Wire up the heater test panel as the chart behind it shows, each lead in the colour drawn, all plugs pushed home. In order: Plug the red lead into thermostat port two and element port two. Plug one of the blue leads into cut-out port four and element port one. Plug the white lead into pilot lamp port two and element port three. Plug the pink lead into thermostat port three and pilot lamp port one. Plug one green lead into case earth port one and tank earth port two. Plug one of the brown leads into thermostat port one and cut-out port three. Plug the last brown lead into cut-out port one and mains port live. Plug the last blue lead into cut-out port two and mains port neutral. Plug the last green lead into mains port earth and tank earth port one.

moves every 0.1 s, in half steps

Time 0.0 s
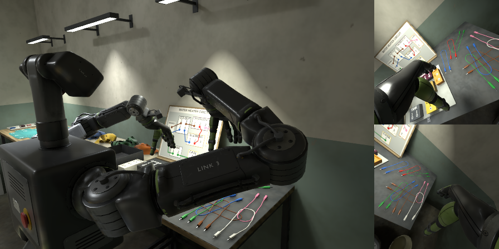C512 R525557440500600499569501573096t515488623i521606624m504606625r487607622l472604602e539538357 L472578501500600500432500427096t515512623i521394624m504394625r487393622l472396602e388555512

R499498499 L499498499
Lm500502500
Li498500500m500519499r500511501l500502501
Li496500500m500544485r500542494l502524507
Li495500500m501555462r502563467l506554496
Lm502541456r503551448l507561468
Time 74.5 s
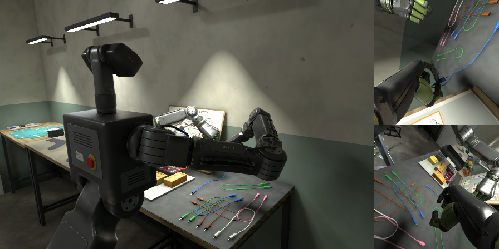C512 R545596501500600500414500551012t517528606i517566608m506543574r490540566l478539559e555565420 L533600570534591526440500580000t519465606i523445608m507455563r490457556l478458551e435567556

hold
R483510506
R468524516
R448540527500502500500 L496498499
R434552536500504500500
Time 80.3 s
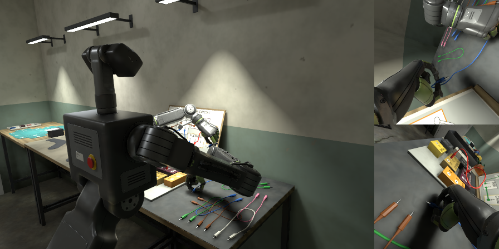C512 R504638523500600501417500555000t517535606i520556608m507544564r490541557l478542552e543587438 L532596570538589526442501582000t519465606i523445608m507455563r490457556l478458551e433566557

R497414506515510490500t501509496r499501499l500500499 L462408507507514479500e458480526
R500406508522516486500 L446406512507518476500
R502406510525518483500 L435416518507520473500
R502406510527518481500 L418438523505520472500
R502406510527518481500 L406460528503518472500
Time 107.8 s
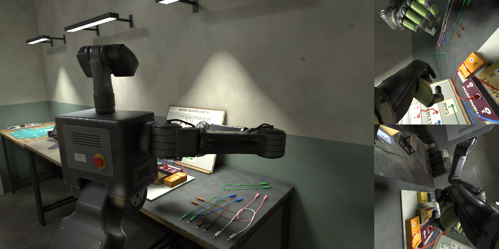C512 R479595510474583550403475491012t517528607i517566608m506543574r490540566l479539560e562556436 L475592554540576551421500562012t518472607i517434607m507456574r490460566l479461560e369580550

R563500416485522516500e497488363
R563498416485522516500
R563498416486520514500
R563500416487520513500
R563500416487520510500
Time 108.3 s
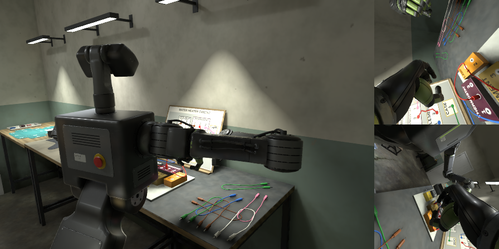C512 R496595490473585545408464512012t517528607i517566608m506543574r490540566l479539560e556551397 L475592554540576551421500562012t518472607i517434607m507456574r490460566l479461560e369580550

R563498416486520506500
R561498417486520500500
R561500417483522495500e424472409
R563502419479522490500
R560506422479520487500
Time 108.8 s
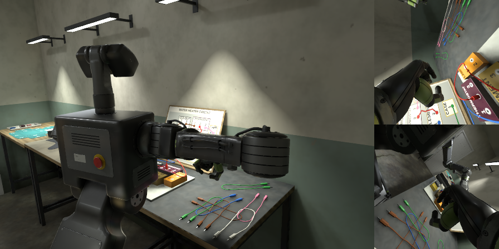C512 R516596464484592536413470539012t517528607i517566608m506543574r490540566l479539560e537542370 L475592554540576551421500562012t518472607i517434607m507456574r490460566l479461560e369581550

R556514429477520486500
R552522436474522486500
R545536443473522488500
R538548450474522489500
R534566457474524492500
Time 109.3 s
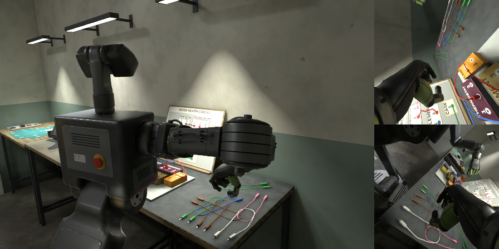C512 R530606447500599515421491561012t517528607i517566608m506543574r490540566l479539560e526534363 L475592554540576551421500562012t518472607i517434607m507456574r490460566l479461560e369581550

R529580464477526495500
R524584470482524499500
R520580477486522503500
R514562483490518504500
R508540489494512503500 L497498500
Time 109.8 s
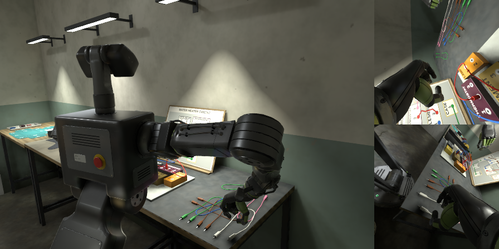C512 R536627440500600501435499576012t517528607i517566608m506543574r490540566l479539560e531533367 L475592554540576551421500562012t518472607i517434607m507456574r490460566l479461560e369581550

R503518494
hold
R497496500500500500500
hold
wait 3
R496498501 L497500503
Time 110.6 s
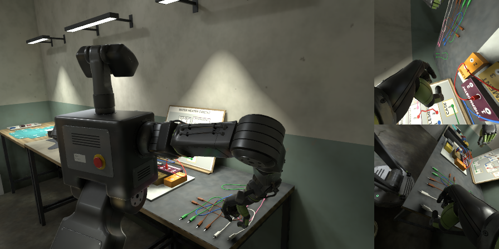C512 R536629439500600500436500577012t517528607i517566608m506543574r490540566l479539560e532534367 L475592554540576551421500562012t518472607i517434607m507456574r490460566l479461560e369580550

R496498504 L494502503
hold
hold
hold
R496518501
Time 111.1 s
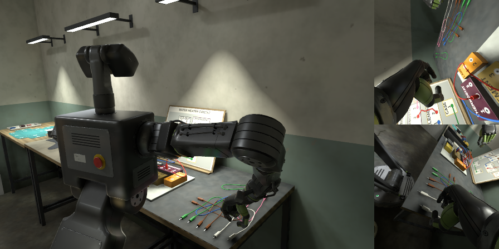C512 R536629440500600500436500577012t517528607i517566608m506543574r490540566l479539560e533534368 L475593554540576551421500562012t518472607i517434607m507456574r490460566l479461560e369581550

R494538500499498499500
R496544501
R499544501
R499536501
R499524501
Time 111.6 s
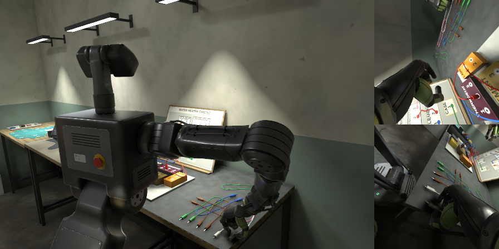C512 R535640440500600500435500576012t517528607i517566608m506543574r490540566l479539560e539539372 L475593554540576551421500562012t518472607i517434607m507456574r490460566l479461560e369581550

R497510500
hold
hold
hold
R499502501
R499506501
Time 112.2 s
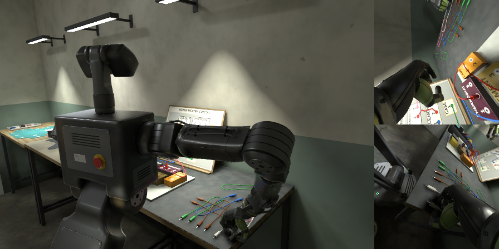C512 R535642440500600500435501576012t517528607i517566608m506543574r490540566l479539560e540539373 L475593554540576551421500562012t518472607i517434607m507456574r490460566l479461560e369581550

hold
hold
R500500500
R499496499t500505500i500496501
hold
R499496501i501495500
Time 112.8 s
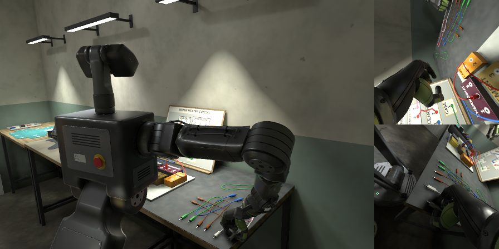C512 R535642440500600500435501576007t518532606i518563608m506543574r490540566l479539560e539539373 L475593554540576551421500562012t518472607i517434607m507456574r490460566l479461560e369581550

Rt500502500i501495500
Ri501495500
Rt500502500i500495500
Rt500503500i500495500
Rt500501500i500499500
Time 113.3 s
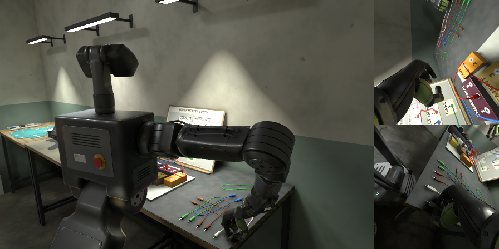C512 R535642440500600500435501576001t517534607i518557609m506543574r490540566l479539560e539539373 L475593554540576551421500562012t518472607i517434607m507456574r490460566l479461560e369581550

Rt500501499i500498498m500500499r500500499l500500499
Rt501503498i501496497m501500497r500500497l500500497
R499500499t501505497i501494497l501500497
R499502499m500500497r500500497
R499504501t500506497i501494497m500500497r500500497l501501498
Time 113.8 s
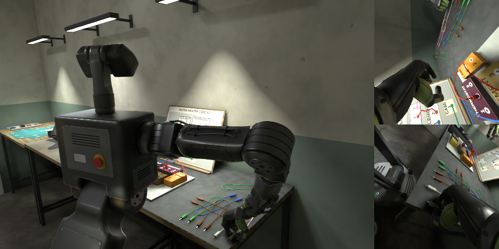C512 R535642440500600500435500576000t518534605i519556607m506543571r490540563l479539557e539539373 L475593554540576551421500562012t518472607i517434607m507456574r490460566l479461560e369581550

Ri501494498m500500497r500500497l501501498
Rm500500497r500500497l500500498
Rm500500497r500500497l500500498
hold
R497500500t500507497i501493497m500500497r500501497l500501498
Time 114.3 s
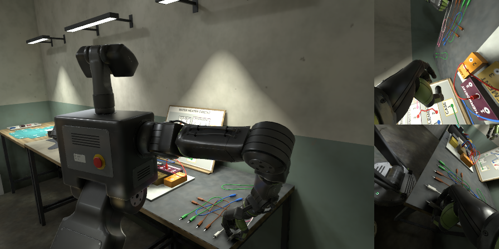C512 R535642440500600500435500576000t518535605i519556607m507543566r490540559l479540553e540539373 L474593554540576551421500562012t518472607i517434607m507456574r490460566l479461560e369581550

R497484500t501511495i502490495
R499462501i502489494m500501498l500501498
R501444507501500499500t502512494i503488493m500501498r499501499
R503434517503500497500l500501499
R509434534506498494500
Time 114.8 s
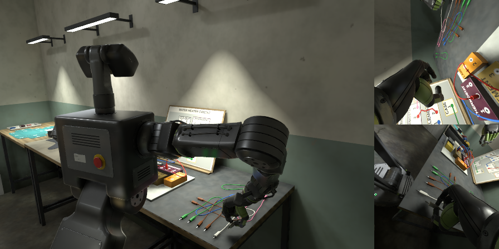C512 R536631442501600501435500576000t518535606i518556608m507544563r490541557l478541551e535535369 L474593554540576551421500562012t518472607i517434607m507456574r490460566l479461560e369581550

R516440549507498490500m500501499r500502499
R520444562508500489500
R522446569508500489500
R523446570510500490500
R523446568511500489500
